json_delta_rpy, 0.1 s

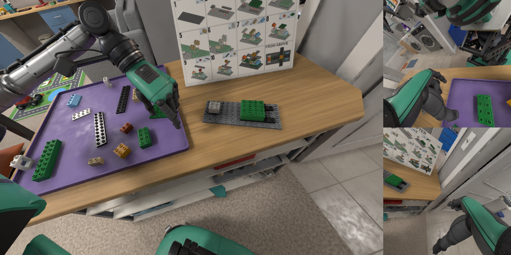R 390 -303 278, 0 0 -100, 100 -1 0, 96, tips 15 -12 123, 21 106 124, 4 106 125, -13 107 122, -28 104 102. L 422 217 79, -1 0 -100, 27 96 0, 52, tips 14 -1 124, 15 -92 125, 6 -43 74, -10 -40 66, -21 -39 59. Base. Camera 234 32 346, 53 30 -79, 34 -93 -13

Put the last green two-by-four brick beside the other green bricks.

{"left": {"position": {"x": -4.8, "y": 7.6, "z": -0.6}, "rotation": {"roll": -0.6, "pitch": 0.1, "yaw": -4.1}}}
